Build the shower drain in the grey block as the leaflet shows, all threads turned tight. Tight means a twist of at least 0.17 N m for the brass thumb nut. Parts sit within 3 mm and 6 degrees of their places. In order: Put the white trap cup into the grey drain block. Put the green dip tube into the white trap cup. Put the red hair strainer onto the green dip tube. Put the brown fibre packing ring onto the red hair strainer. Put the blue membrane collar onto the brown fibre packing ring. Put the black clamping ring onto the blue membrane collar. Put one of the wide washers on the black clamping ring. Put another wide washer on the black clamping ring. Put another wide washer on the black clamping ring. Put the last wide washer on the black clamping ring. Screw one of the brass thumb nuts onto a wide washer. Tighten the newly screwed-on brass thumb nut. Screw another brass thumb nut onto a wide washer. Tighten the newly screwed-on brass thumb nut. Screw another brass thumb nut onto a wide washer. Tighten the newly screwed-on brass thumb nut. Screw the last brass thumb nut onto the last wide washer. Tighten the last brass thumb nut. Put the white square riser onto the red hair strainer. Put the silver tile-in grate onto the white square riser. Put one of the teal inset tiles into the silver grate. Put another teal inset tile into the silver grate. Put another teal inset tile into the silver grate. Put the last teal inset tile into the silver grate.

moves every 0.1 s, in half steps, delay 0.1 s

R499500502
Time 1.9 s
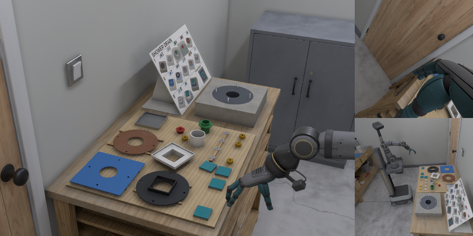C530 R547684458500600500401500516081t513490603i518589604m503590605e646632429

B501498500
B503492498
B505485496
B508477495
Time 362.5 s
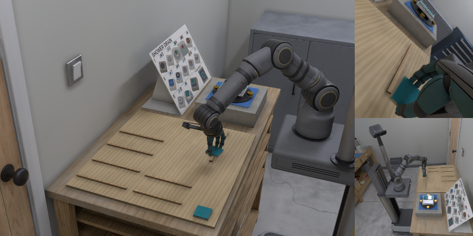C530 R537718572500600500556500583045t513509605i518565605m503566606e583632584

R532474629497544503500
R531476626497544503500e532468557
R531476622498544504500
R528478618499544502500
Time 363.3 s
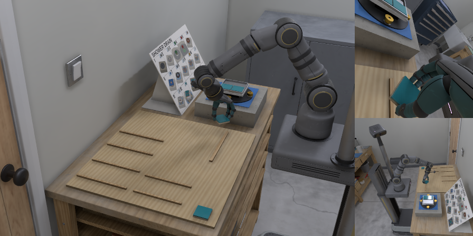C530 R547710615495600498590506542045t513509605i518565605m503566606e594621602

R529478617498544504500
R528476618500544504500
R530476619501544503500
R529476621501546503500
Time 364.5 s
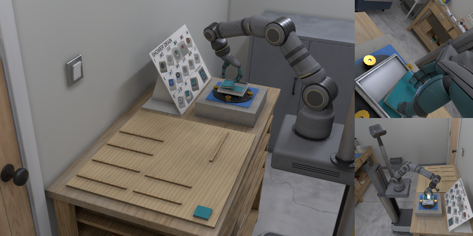C530 R561698678488599504594512469036t513514604i518562605m503563605e593630627

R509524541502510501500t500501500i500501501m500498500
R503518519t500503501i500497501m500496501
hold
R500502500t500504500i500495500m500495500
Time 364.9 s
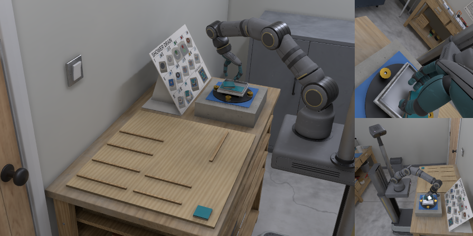C530 R563701687488599505591513461030t513518604i518560605m503560605e592636633

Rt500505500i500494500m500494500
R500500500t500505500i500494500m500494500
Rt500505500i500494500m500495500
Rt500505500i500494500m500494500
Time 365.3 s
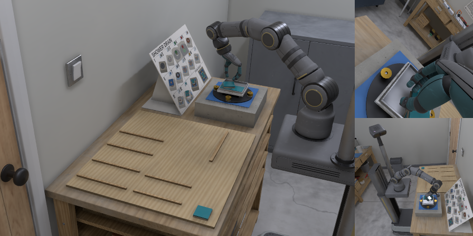C530 R563702687488599506591513461018t513523605i518553606m503553606e592636633

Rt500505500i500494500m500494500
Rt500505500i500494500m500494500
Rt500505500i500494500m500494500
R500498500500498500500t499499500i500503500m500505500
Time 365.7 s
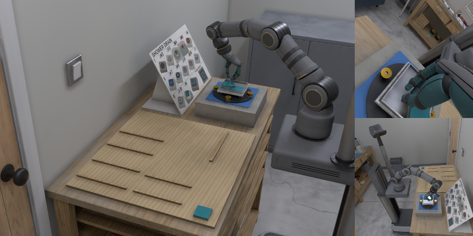C530 R563702687488599506591513461006t513528605i518546606m503546606e592636633

R497494492499492497500t499492500i500513500m500512500
R495490487498484495500t500486500i500518500m501514499
R493490482498476490500t500482500i500521499m500516500
R492492479496470490500t500481500i500520499m500518500
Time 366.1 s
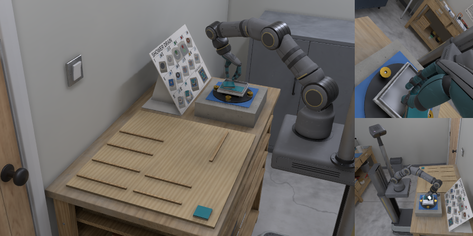C530 R563701686489599505593512465018t513523605i518554607m503554605e592635632

R490494478497468488500t500485500i500515499m500517500
R491496476497468488500
R491498476498468488500
R491500476498468488500
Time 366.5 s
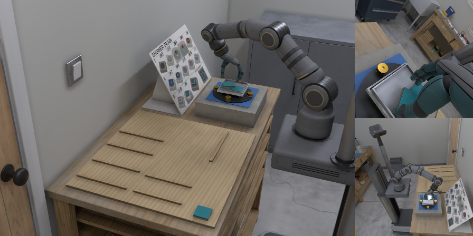C530 R561700682495600501598505483057t513505605i518574606m503574605e590634629

R491500476498472490500
R492502477499480493500
R496500485500488496500
hold
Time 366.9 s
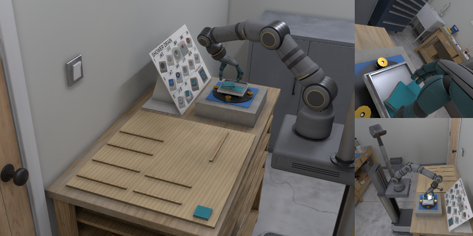C530 R560700678501600500600499499060t513503605i518575605m503575605e589632625

hold
R500500500
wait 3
R500502500
hold
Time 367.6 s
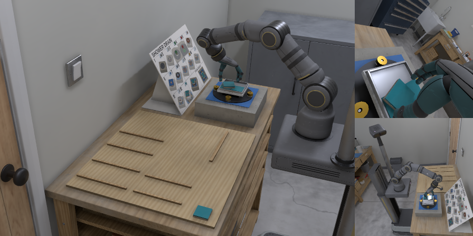C530 R560700677502600500600498502060t513503605i518575605m503575605e589632625

hold
hold
R500508500
R500518500
R500526500500502500500
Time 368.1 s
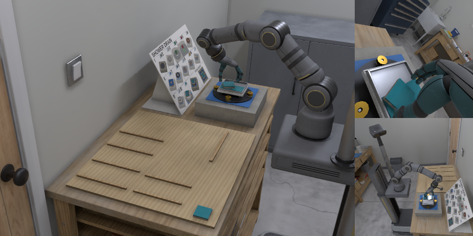C530 R560701677502600500600498502060t513503605i518575605m503575605e589632625

R500526500
R502518501
hold
hold
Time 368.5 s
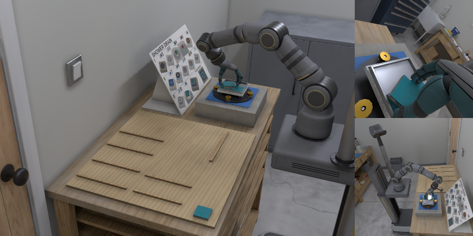C530 R560705677502600500600498501060t513503605i518575605m503575605e588633625

R499500502
hold
hold
Ri500497500m500497500
Rt500503500i500495500m500495500
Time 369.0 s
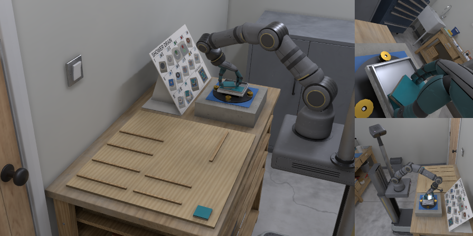C530 R560705677502600500600498501060t513503605i518575605m503575605e588633625

Rm500495500
Ri500495500m500495500
Rt500503500i500495500m500495500
Ri500495500m500495500
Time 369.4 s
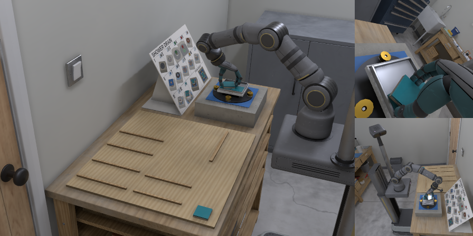C530 R560705677502600500600498501051t513506605i518569605m504569605e588633625

Rt500503500i500495500m500495500
Rt500503500i500495500m500495500
Rt500499500i500499500m500499500
Rt500504500i500498500
R500500500t500509499i500496499m500499499
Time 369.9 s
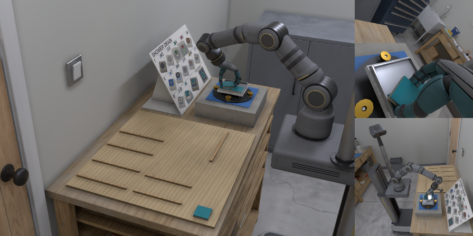C530 R560705677502600500600498501046t513507605i518565606m504565605e588633625

Rt500511499i499495499m500498499
Ri499494499m500496499
Rt501510499i500493499m500495499
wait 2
R500496500
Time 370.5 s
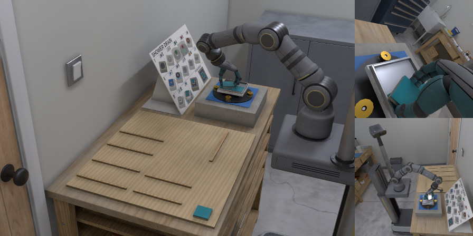C530 R560705677502600500600498501044t513508604i518564605m503565605e588633625

R501492503
R503490508500508504500
R506490516499516506500
R508490521500526511500
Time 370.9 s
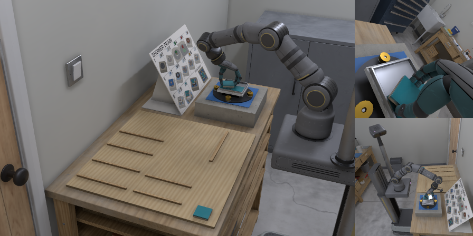C530 R560704677502600500600498500044t513508604i518564605m503565605e588633625

R509492524502532512500
R511494524503536514500
R511496524503536512500
R511496524503536512500
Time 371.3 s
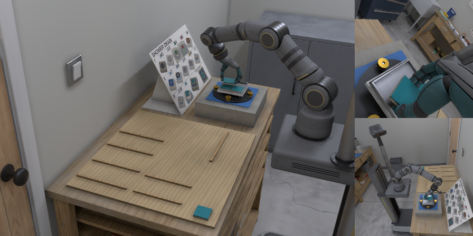C530 R561703682494600502598506480044t513508604i518564605m503565605e590634628

R511496524503532512500
R508500521502524510500
R506504516
R502506510
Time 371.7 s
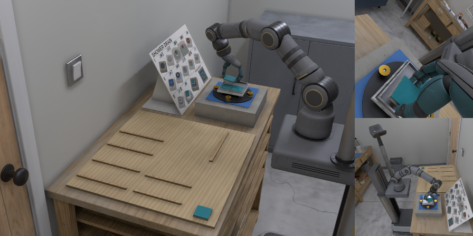C530 R563703686488599505592513463044t513508604i518564605m503565605e592635631

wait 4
R500500500
hold
R500502500501500498500
R500504500
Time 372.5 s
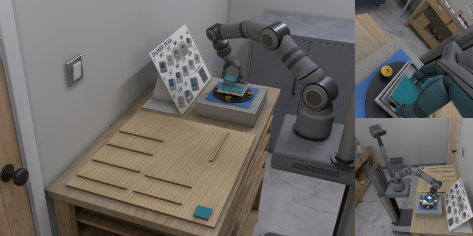C530 R563704686488599505592513462044t513508604i518564605m503565605e591636632

R500506500
R500506500
R500508500
R500510500
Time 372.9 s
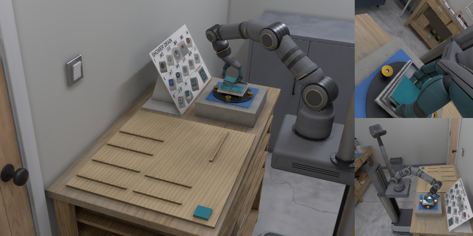C530 R563705686489599505592513462044t513508604i518564605m503565605e591636632

R500510500
R500508500
Rt499510499i499493499
R500502500
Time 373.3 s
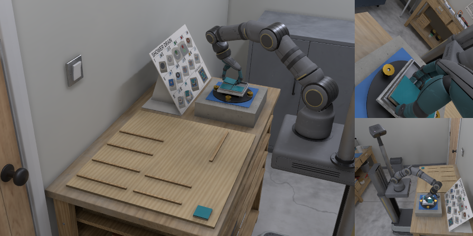C530 R563706686488599505592513462044t513508604i518564605m503565605e591636633

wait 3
Rt500505500i500497500m500498500
Rt501500500i501500500m500499500
Rt500499500i500501500m500501500
Rt500498500i500502500m500502500
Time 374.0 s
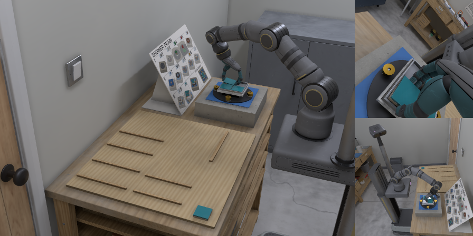C530 R563707686488599505592513462045t512508604i518564605m503565605e591637633

Rt500498500i499502500m500503500
Rt500497500i500503500m500503500
R500500500t500498500i500506500m500506500
Rt500501500
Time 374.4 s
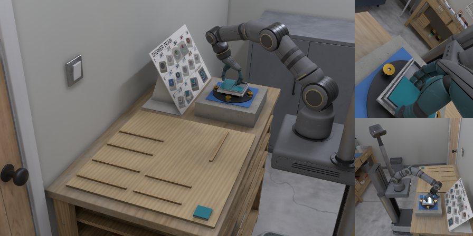C530 R563707686488599505592513462050t512505604i517567605m503568605e591637633

hold
hold
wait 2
R500492500t500497500i500504500m500503500
R500484500
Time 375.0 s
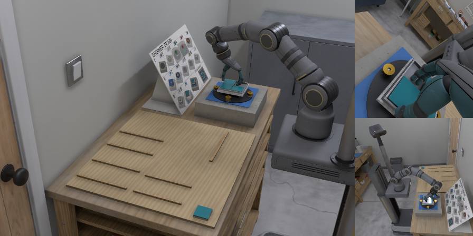C530 R563707686488599505592513462054t512506604i518572605m503573605e591637633

R500476500t500498500i500503500
R500472500
R497468492500496500500
R494468478500492500500
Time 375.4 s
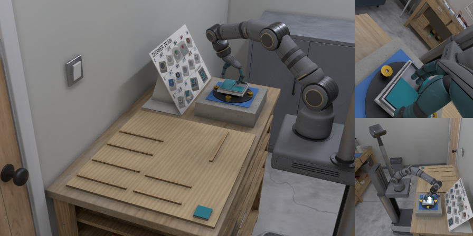C530 R563704686488599505592513462060t512503604i518576605m503575605e591636632

R488478447500482500500
R482490420500472500500
R478502399499464497500e518450442
R475508391499458497500
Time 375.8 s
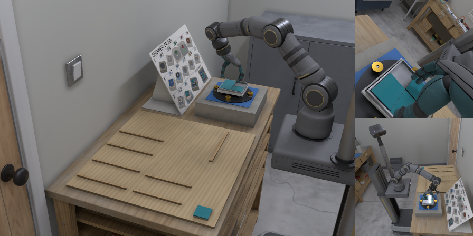C530 R561700679488599505595513471060t512503604i518576605m503575605e593630626

R476512394499456497500
R477512397499454497500
R477514401499454497500
R477512406499454497500
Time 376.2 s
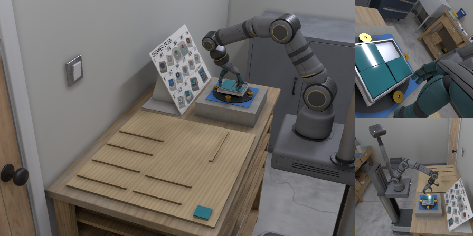C530 R557701660489599501599511496060t512503604i518576605m503575605e596623617

R478512410499456497500
R479512413499456497500
R480512415501456498500
R481510418501454498500
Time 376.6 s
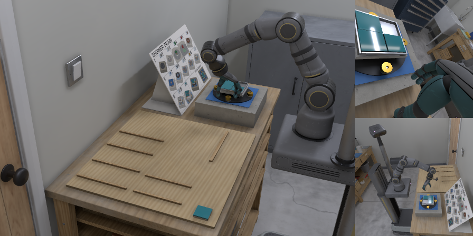C530 R553704644490599498597510523060t512503604i518576605m503575605e598620610

R481510418501454498500
R482510420501454498500
R481510422501456498500
R481510422501456498500
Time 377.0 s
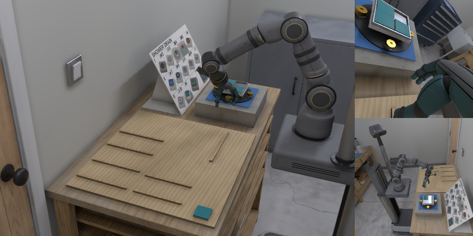C530 R550706629492600497587509549060t512503604i518576605m503575605e600618604

R480510424501456498500
R482510425501454498500
R482510425501454498500
R482510425501454498500
